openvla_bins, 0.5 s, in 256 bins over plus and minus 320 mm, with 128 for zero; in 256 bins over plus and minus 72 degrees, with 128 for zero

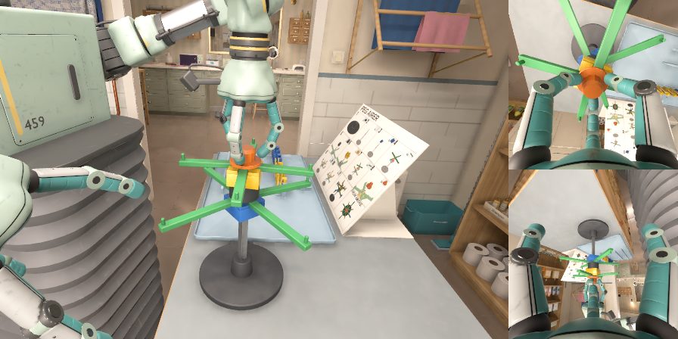R -167 87 273, 26 54 80, -51 -63 59, 142, tips 0 -82 147, 71 41 146, -71 41 146. L -15 -33 494, -5 90 43, -68 -35 65, 39, tips 0 28 147, 24 -14 147, -24 -14 147. Base. Camera 471, 5 -90 -43

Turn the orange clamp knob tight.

128 128 128 128 128 128 255 128 128 128 128 128 128 128 128 128 128 128 128 131 73 102 72 128 128 128 128 128 128 128 128 128 128 128 128
